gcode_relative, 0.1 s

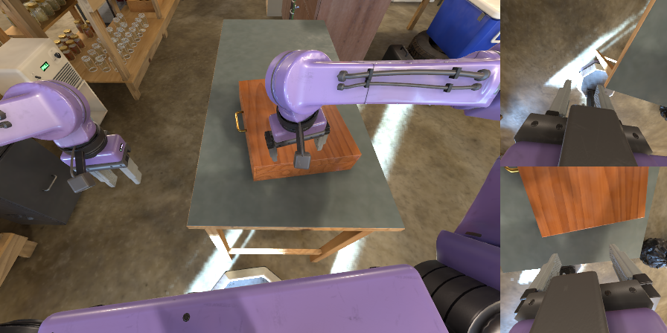R 397 -149 201, 15 -20 -97, 3 -98 21, 94. L 389 255 162, 0 0 -100, 2 -100 0, 46. Base. Camera 119 -8 583, 53 -6 -84, -12 -99 0

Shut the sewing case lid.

T1 G91 G1 X-11.6 Y-12.5 Z1.5 A1.5 B1.1 C-0.2 S94.0
